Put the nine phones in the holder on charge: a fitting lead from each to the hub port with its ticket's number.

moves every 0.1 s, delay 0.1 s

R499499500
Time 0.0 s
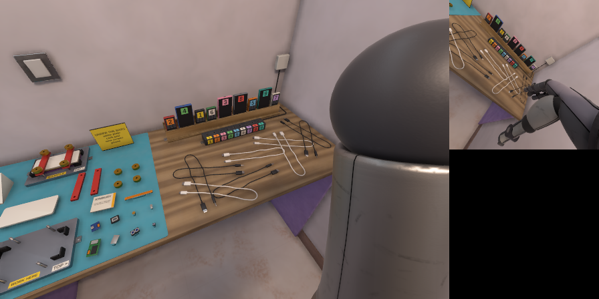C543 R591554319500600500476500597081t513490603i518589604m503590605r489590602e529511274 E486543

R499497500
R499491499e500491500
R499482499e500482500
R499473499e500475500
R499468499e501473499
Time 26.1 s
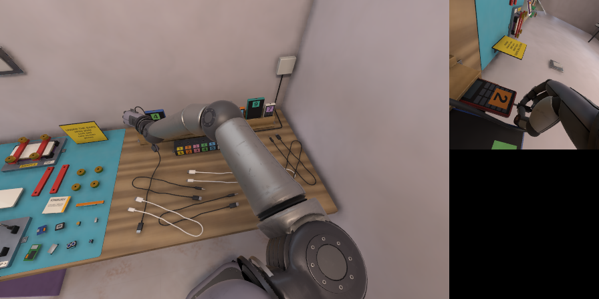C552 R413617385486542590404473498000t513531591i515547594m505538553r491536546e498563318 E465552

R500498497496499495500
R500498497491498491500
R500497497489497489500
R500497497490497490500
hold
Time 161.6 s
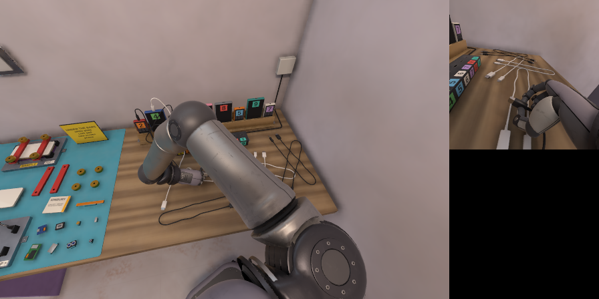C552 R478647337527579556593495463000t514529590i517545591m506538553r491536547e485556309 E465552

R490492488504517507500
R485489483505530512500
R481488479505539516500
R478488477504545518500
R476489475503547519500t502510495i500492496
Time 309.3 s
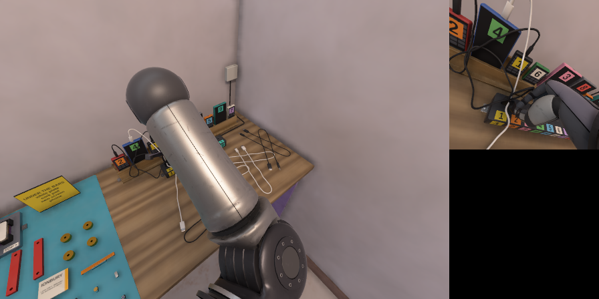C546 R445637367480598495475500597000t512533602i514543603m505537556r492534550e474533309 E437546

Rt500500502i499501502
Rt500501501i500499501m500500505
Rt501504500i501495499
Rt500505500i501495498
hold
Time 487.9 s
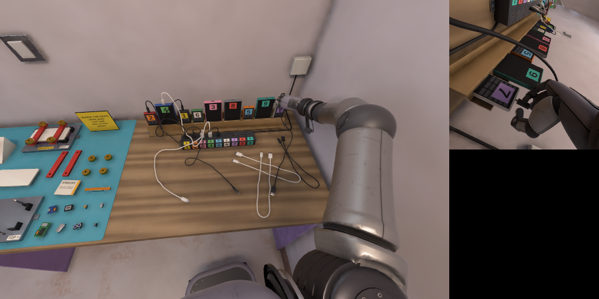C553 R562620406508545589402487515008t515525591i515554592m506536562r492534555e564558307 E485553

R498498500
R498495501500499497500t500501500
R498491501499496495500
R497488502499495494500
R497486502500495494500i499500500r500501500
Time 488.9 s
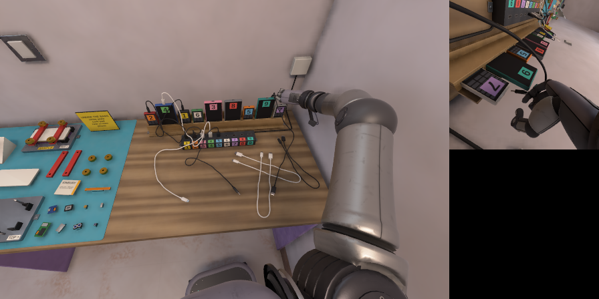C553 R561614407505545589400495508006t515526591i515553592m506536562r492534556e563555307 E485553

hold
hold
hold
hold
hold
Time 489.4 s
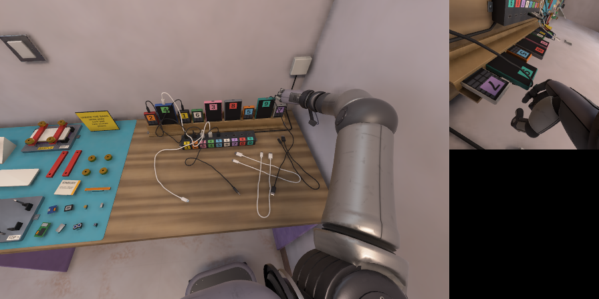C553 R561614407505545589400495508006t515526591i515553592m506536562r492534556e563555307 E485553

hold
hold
hold
hold
hold
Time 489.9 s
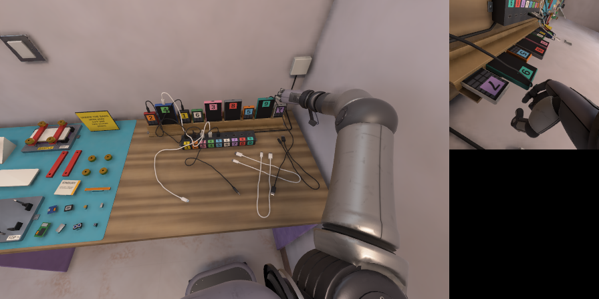C553 R561614407505545589400495508006t515526591i515553592m506536562r492534556e563555307 E485553

hold
R497496487t499496500i499504500
R493495476502499498500
R487497466507493488500
R482501462512487476500t500499500e507469486
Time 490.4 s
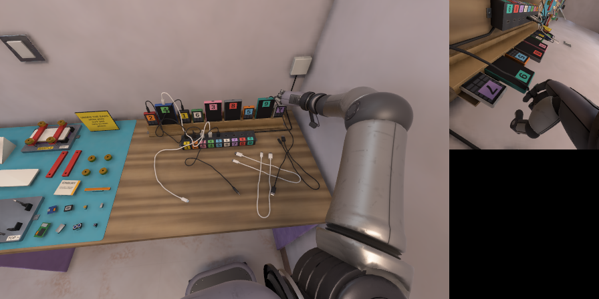C553 R560613401505542590400499506012t514522591i514557592m506536562r492534556e566548304 E485553

R479506463517481467500e503474488
R477509465520477463500e500480491
R477512467522475462500
R478513468523474463500
R478513469524473463500
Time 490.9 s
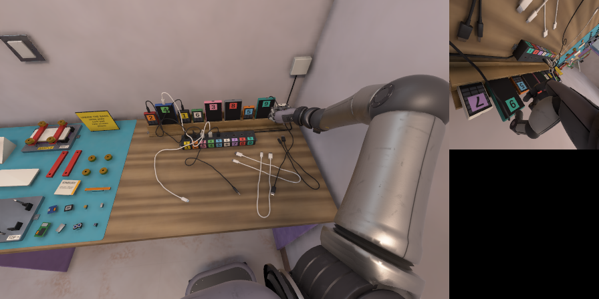C553 R550617386489515598416552483012t514522591i514557592m506536562r492534556e567539300 E485553

R478514470525472464500e499497499
R479514471526471465500
R480514472527470465500
R482513473528470466500
R483513473529469467500
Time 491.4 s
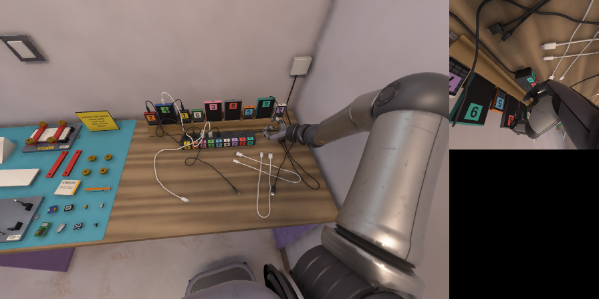C553 R540623373449494586465592486012t514522591i514557592m506536562r492534556e567539299 E485553

R485512473530469468500e499505503
R486512473531468469500
R488510474531467470500
R490509476531466472500
R492507476531466473500
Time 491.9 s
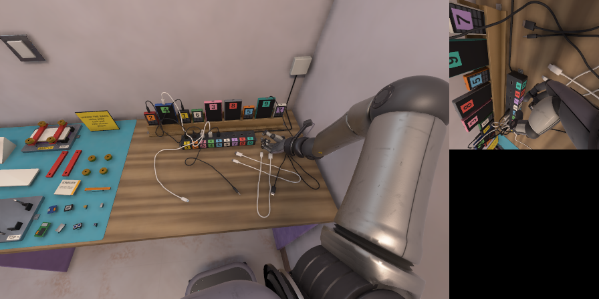C553 R533627362415494552506598520012t514522591i514557592m506536562r492534556e567540300 E485553

R494507476531465474500
R496506477532464475500e499502502
R498505478532463477500e498501502
R500503478531462479500e498501502
R502502478531462480500e498500501
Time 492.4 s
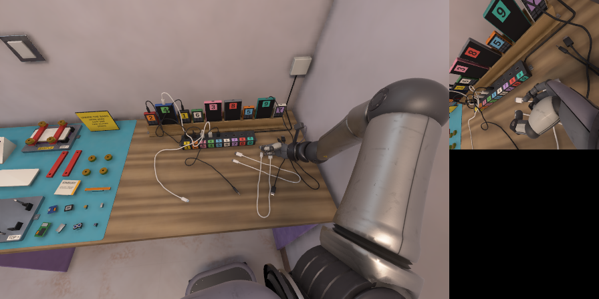C553 R531632350402520498512567573012t514522591i514557592m506536562r492534556e567541301 E485553

R504502479531461482500
R505501479531460484500
R507501479530458486500
R509501479530458487500
R511502479530457489500
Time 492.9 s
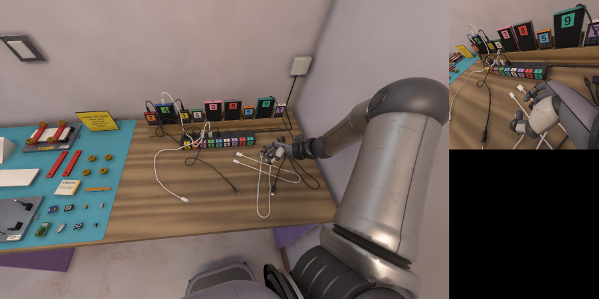C553 R535634339425553460471528591012t514522591i514557592m506536562r492534556e567541301 E485553

R512502478530457491500e499500500
R513504478529456493500
R514506478528456495500
R515509479526457497500
R515514481523461499500
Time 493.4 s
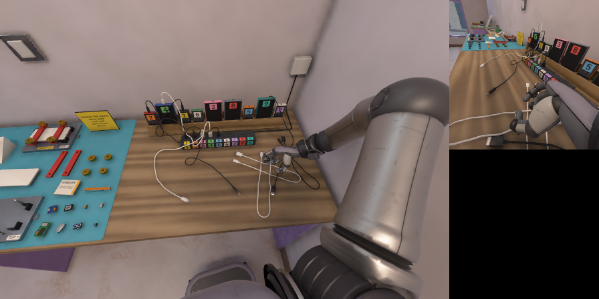C553 R541636330460578452424501564012t514522591i514557592m506536562r492534556e567541300 E485553

R512519485516473500500
R508522489509485500500
R505517493
R502509497
R500502499500500500500
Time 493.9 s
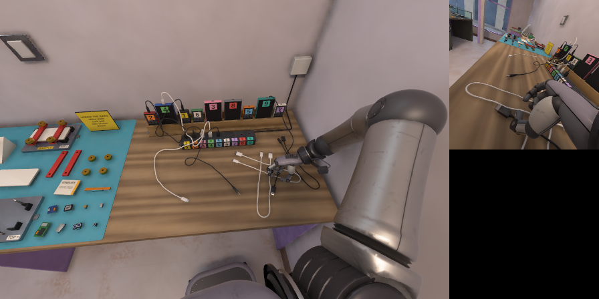C553 R546644325475587457407491537012t514522591i514557592m506536562r492534556e570547301 E485553

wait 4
R499500500
hold
hold
R499499500
hold
hold
hold
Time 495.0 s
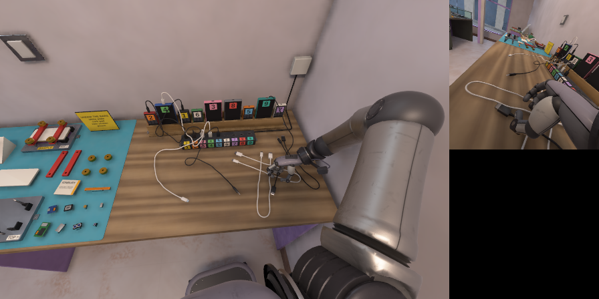C553 R546645326475586457407491537012t514522591i514557592m506536562r492534556e570547302 E485553

R501507501499499498500
R503514502499498496500e492512509
R503518502499498496500e491515510
R501517501499499497500
R500515500
R499511498500500499500
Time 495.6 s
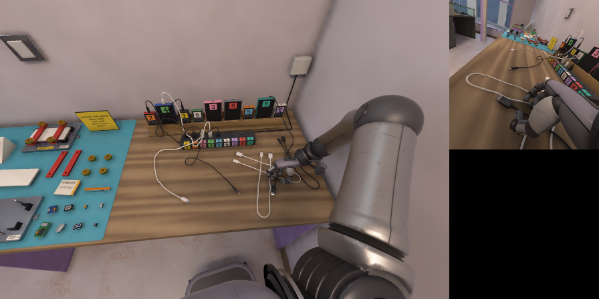C553 R548651326479587455406496535012t514522591i514557592m506536562r492534556e567553305 E485553

R497507497
R494502495
R492500492
R492499490
R493499487
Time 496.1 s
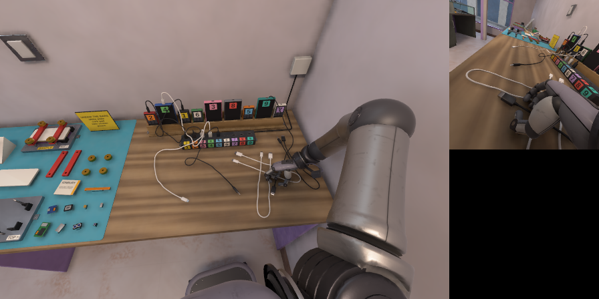C553 R546653325480587455406496535012t514522591i514557592m506536562r492534556e567553305 E485553

R494499486
R495499487
R496499489
R498500494501500503500
R501500499502500505500
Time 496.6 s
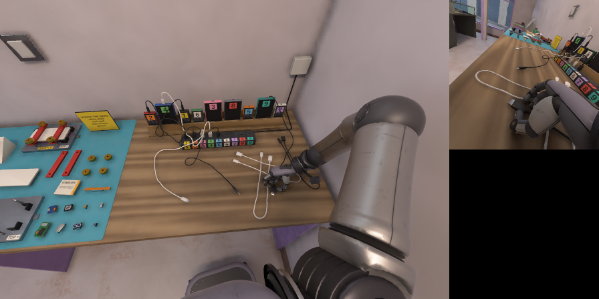C553 R544653320480587455406496535012t514522591i514557592m506536562r492534556e569551303 E485553

hold
R501500501
hold
hold
Rt499499500
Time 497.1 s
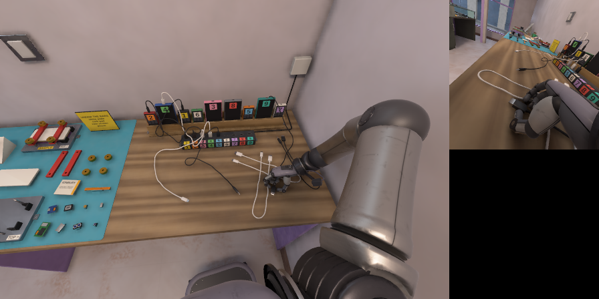C553 R544654320476587456407492535012t515522590i514557592m506536562r492534556e571552303 E485553

R500501500t500504500i501496500
Rt500505500i501495500
Ri501495500
Ri500495500
Ri500497500
Rt499500499i500496498
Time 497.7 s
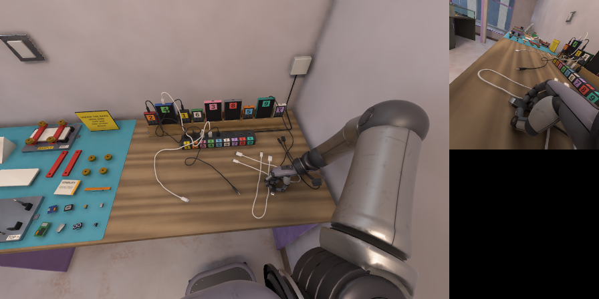C553 R544654320476587456407492535005t515526590i515551592m506536562r492534556e571553303 E485553

Rt500508496i502490494m500500498r500500498
Rt501515492i503484490m500500497
R499499499i503485491r500500497
R499496499t501516492i503483490m500500497
R499491499t501515493i502485491r500500498
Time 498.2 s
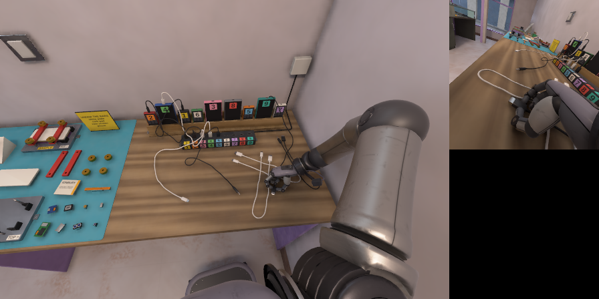C553 R544654320476587456407492535004t515526590i516550592m506536559r492534553e571552303 E485553

R499484499t500510495i501489494m500500497r500500498
R499479499t500508497i501492496r500500498
R499483499m500500497r500500498
Rr500500498
Rm500500498r500500498
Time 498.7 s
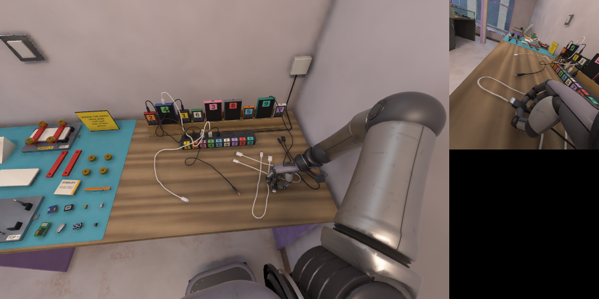C553 R544647320476587456407492535004t515526591i515550592m506536554r492534550e571547301 E485553

hold
hold
R493489507501498497500m500501499r500501499
R487480515504496492500
R480474526512492481500e460460502
R476475534520488470500
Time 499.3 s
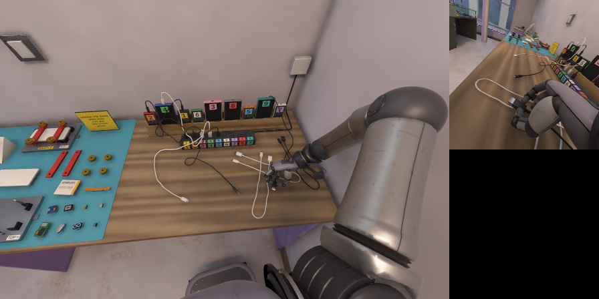C553 R542643323482589458405496532005t515526591i516550592m506537553r492535548e564540302 E485553

R475477541526486462500t501508496r500501499
R475481544530486460500
R476484546533488462500
R476486547535490465500t501510495i502490494
R476488548538493469500t501511494i502488493
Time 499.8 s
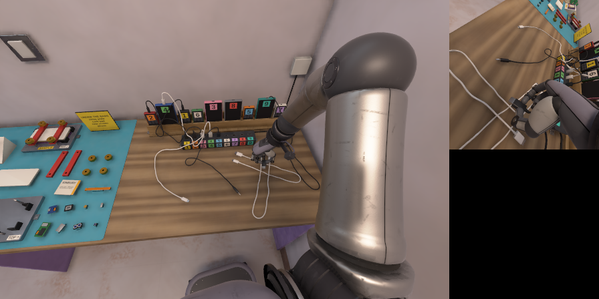C553 R534635343539592499410538521005t515526591i516550592m506537553r492536547e533525299 E485553

R475490548539494473500t501513493i502487492
R473491548541494479500t501515492i501485490
R471492548542493486500t502516491i503484489e488517510
R469494544541489496500t502517490e519521520
R469495538538484504500e540526526
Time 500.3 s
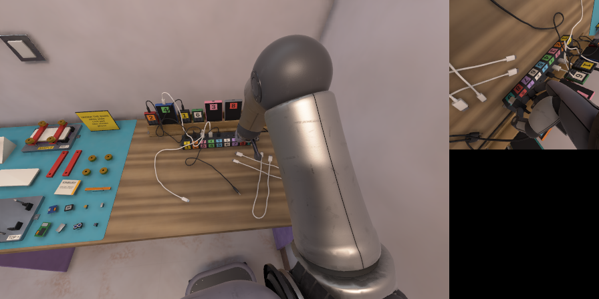C553 R523630367564558551423549541005t515526591i515550592m506537553r492536547e521529300 E485553

R470496528531478511500
R473498517523474515500
R478500508515472517500
R482503503510471517500
R486505500506472517500
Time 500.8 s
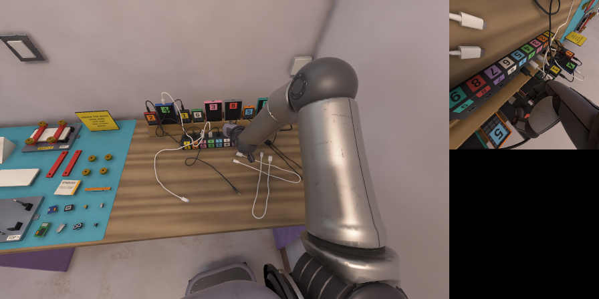C553 R509629378531539587405519525005t515526591i515550592m506537553r492536547e543541308 E485553

R488507499503474516500
R491509499501476515500
R493512501501478514500
R494516505500484510500
R494518508499491506500t501515492i503485491
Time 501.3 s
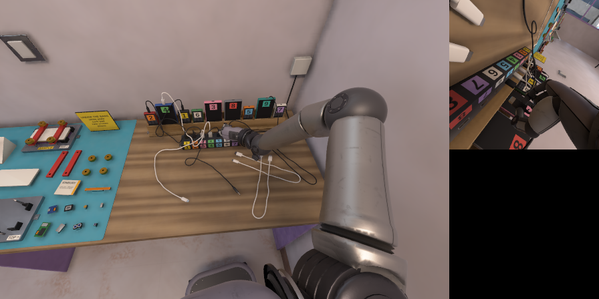C553 R502632378487537592401495488005t515526591i515550592m506537553r492536547e558555309 E485553

R495513506t501511495i502489494
R497506502500498501500t501508496i502492495
hold
R500499499
hold
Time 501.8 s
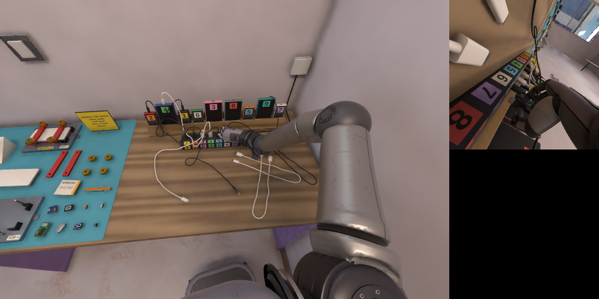C553 R501637380480537591402491482005t516526591i516550592m506537553r492536547e556559311 E485553

hold
hold
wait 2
R500501499502500499500
R501502499504499498500
R500504498504499499500t500507497i501492496
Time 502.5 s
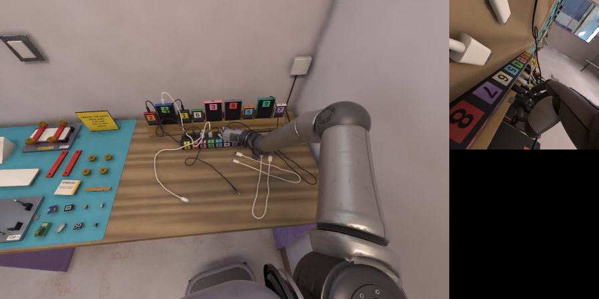C553 R501637381481536591402493482005t516526590i516550592m506537553r492536547e556560311 E485553

R500504499
R499505499
R499504499501500499500
R499504499500500497500
R499504499499500496500
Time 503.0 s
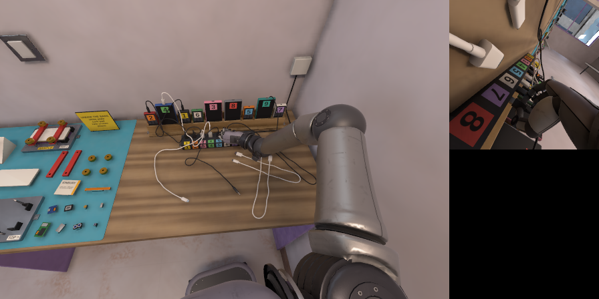C553 R501639380480533592402494481005t515526591i516550592m506537553r492536547e555561311 E485553

R499504499
Rt502509496i501491495
Rt502510495i501489494
Rt502512494i501488493
Rt502513493i502487492
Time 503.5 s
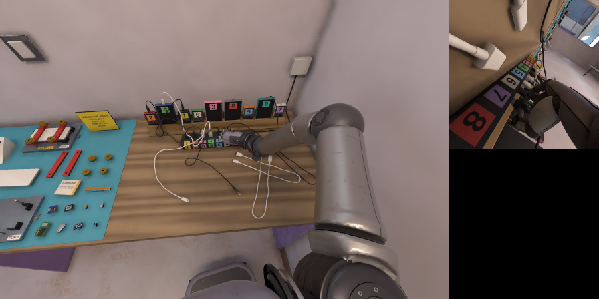C553 R501640381481535592402496481005t515526590i515550592m506537553r492536547e555561312 E485553

Rt502515493i503486491
Rt502514493i502485491
Rt503514493
hold
hold
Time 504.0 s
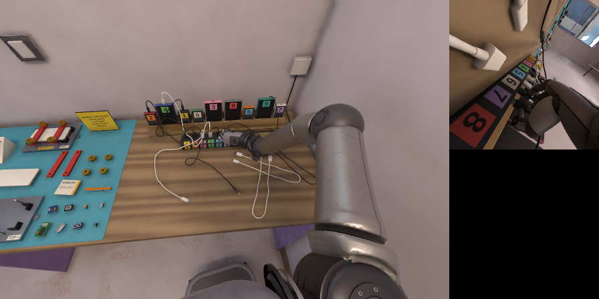C553 R501640381481535592402496481005t514527590i516550592m506537553r492536547e554561312 E485553

R499501499500500498500
R499501500499500497500t504520488i504480485
R499503500497500498500t504522487i504479484
R500504500495500499500t505523486i505478483
R500505500494500500500
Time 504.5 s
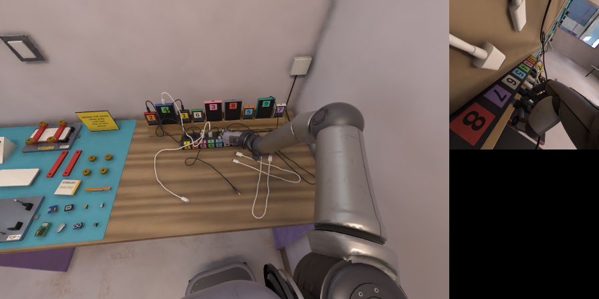C553 R501640381482537591402498481005t514527590i515550592m506537553r492536547e554561312 E485553

R500507500493500501500
hold
hold
hold
hold
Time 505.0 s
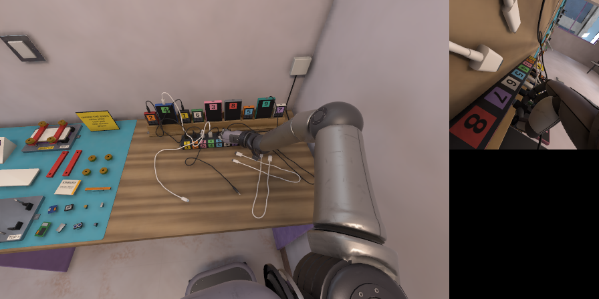C553 R501641381481542589402495481005t515527591i515550592m506537553r492536547e553560312 E485553

hold
hold
R498504499500500493500t504526482i506476481
R497504498501500488500t505528480i507475479
R497505499500500489500i507475478
R498507499498500494500t505528479
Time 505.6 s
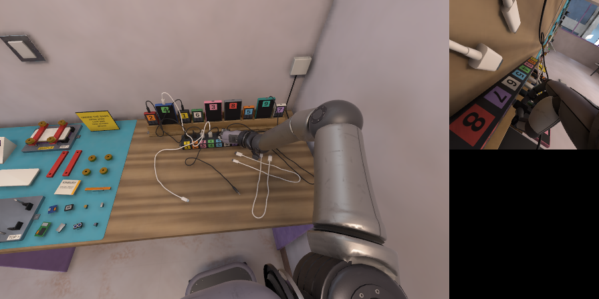C553 R500641381485543589402503481004t515527591i515550592m506537553r492536547e552558312 E485553

R499508500496500498500
R500509500495500500500e502507501
R500511500496500501500
R500512500
hold
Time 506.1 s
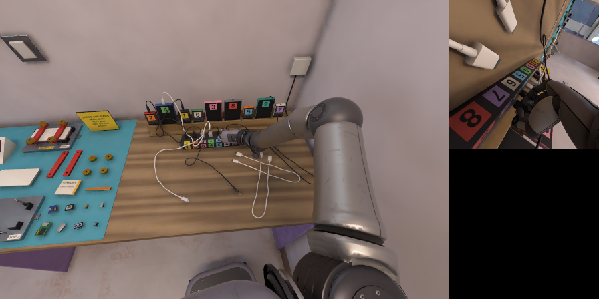C553 R500642381485546587402504481004t514527591i515550592m506537553r492536547e552558313 E485553

hold
hold
R500504500t504524483i506476481
R499501500t503521486i505479485
R499499500t503517489i504482488
R499498500t502513493i503487492
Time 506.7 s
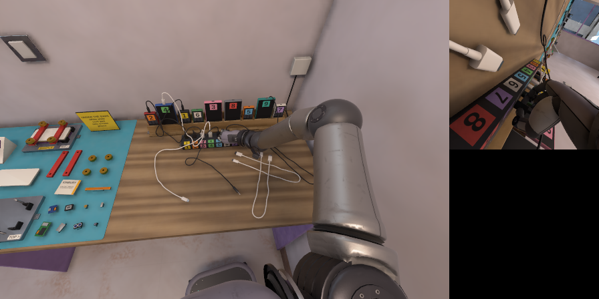C553 R500642381485547587402504481004t514527591i515550593m506537553r492536547e552558312 E485553

Rt501505498i501495498
Rt500499500i500501500
Rt500498500i500502500
Rt500497500i500504500
Rt499496500i499504500
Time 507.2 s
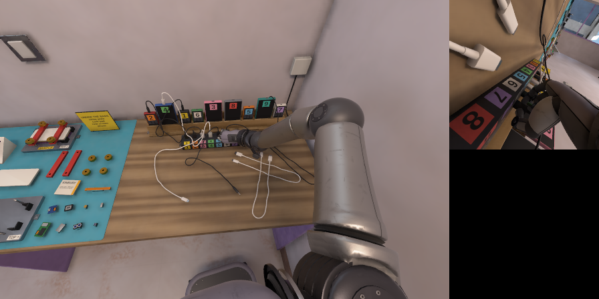C553 R500642381485547587402504481007t514525591i515551593m506537553r492536547e552558312 E485553

Rt500495500i499507500m500499504r500499504
Rt500498500i499507499m500499506r500498505
Ri499506499m500499506r500498506
Rm500500505r500499505
R499499498t500501500m500500504
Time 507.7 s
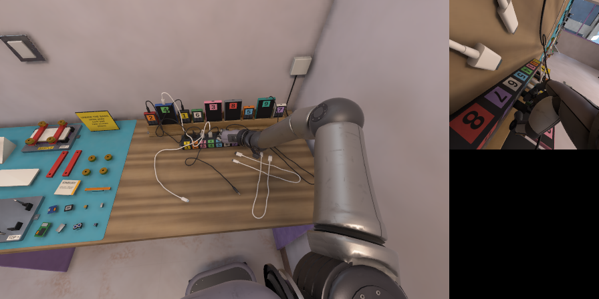C553 R500642381485547587402504481013t514521591i514558591m506536559r492534553e552558312 E485553

R500498494
R502495487i500500501r500500501
R504492478i500498501
R506487472t500498499i500499500
R508478471499500501500t500498500
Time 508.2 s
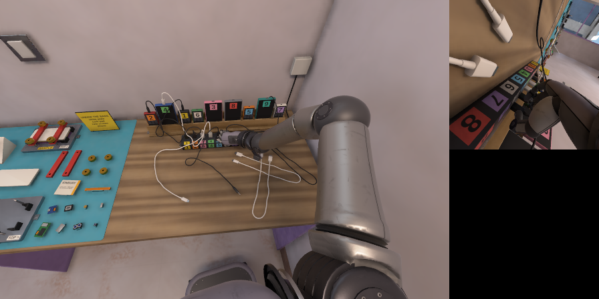C553 R501640376485547587402504481013t514522591i514559592m506536562r492534555e556554310 E485553

R513469477499499502500
R525463494498499504500t500499500
R539461513496499506500
R551463528494501504500
R559467535493504502500
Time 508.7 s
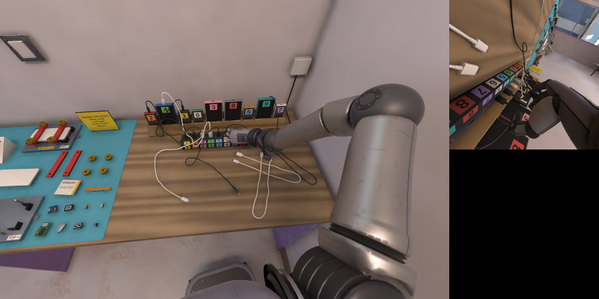C553 R510628371482548586402499480015t514520590i514559591m506536562r492534555e565545304 E485553

R564471534493508499500
R566473530494509497500
R566475524495509496500
R563479521496508497500
R548487522498506498500
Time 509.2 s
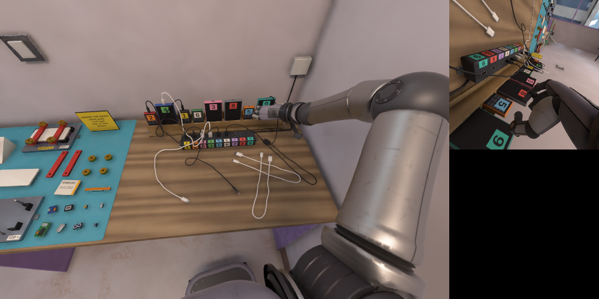C553 R541615386491557582400499490015t514520590i514559591m506536562r492534555e566538300 E485553

R531495523
R514499517
R504500509500501499500
R500499502
hold
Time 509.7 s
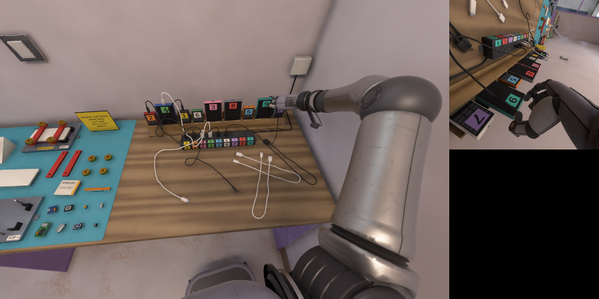C553 R552613393496559581400500495015t514520590i514559591m506536562r492534555e564541302 E485553

R499499498500500500500
R499499500t500501500
R499500503498498500500t500503499i500497499
R498502507496495500500t500502500i500498500
R497503510495493500500t500503499i500497499r500500499
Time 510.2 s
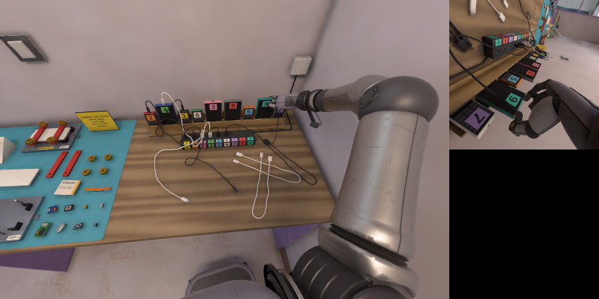C553 R552613394495560580400500493013t514522590i514557591m506536562r492534555e563543304 E485553

R497505510495493499500t500499501i500500501r499500500
R497507511496495499500t500502499i500497499m500500499r500500499
R497508510t500499501i500501501m499500500r500500501
R497506507
R498502503
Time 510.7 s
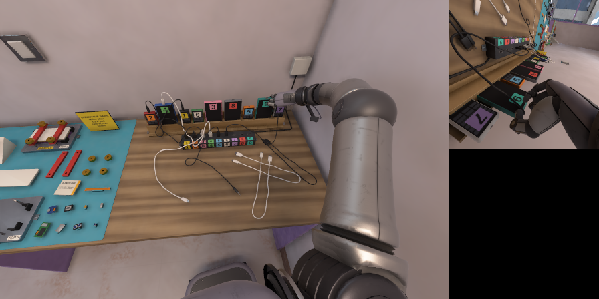C553 R551616399489565576401500486011t514523590i514556591m505536562r492534555e559553308 E485553

hold
Rt500504500i500495500
Rt500505500
Ri500495500
Ri501494500
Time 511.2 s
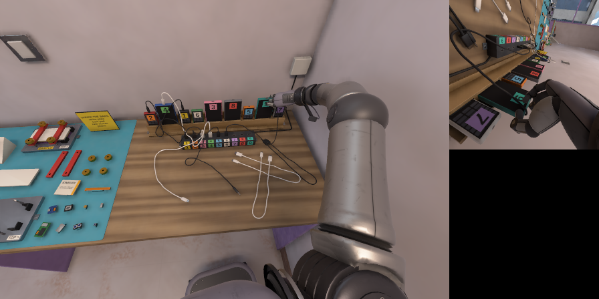C553 R551617400489564576401500486006t514526591i515553592m505536562r492534556e558553309 E485553

Ri501494500
Rt500501500i501494500
Rt500502499i500494499
Rt500503500i500495499
Rt500504500i501495499
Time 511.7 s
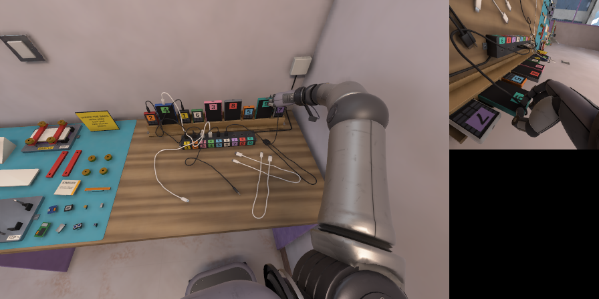C553 R551617400489564576401500486000t514528590i516545592m505536562r492534556e559553309 E485553

Rt500504500i501495499
Rt500505500i501495498
hold
Rt500502499i500497498
Rt500505496i501493495m500500499r500500498
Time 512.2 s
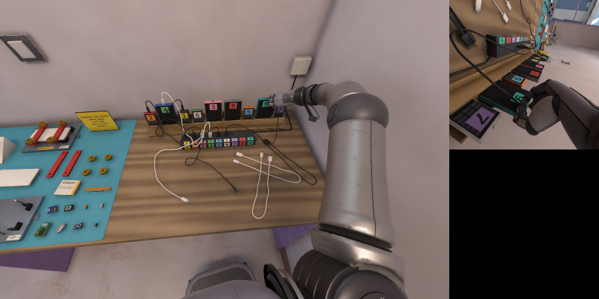C553 R551617400489564576401500486000t515531591i516543593m505536562r492534556e559553309 E485553

Rt501509495i502490493m501500497
Rt501511494i502489492r500500497
R499498499m500500497
R499494500501500500500m500500497r500500498
R498488502503500500500r500500498
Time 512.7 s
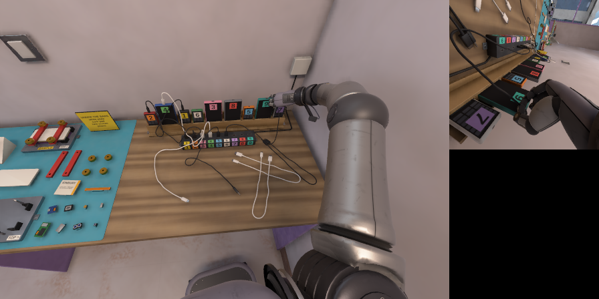C553 R551617400489564576401500486000t516533590i516541591m505536558r492534553e558553309 E485553

R496479504505500501500m500500497r500500498
R495471506507500501500r500500498
R494465508508500501500m500500497r500500498e504487495
R493462509508500501500m500501498r500501498
R493459509508500501500r500501498
